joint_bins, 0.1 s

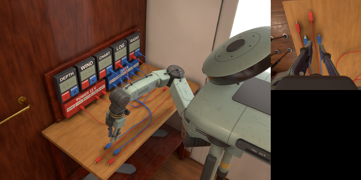R joints 47 97 -75 132 97 -89 3, 588 142 896, 15 11 -98, 98 -13 13, 20. Torso joints 620. Base. Camera -35 736 1832, 50 -62 -61, -78 -63 0

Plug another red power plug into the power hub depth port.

126 124 126 130 130 134 127 43 128 128 128 128
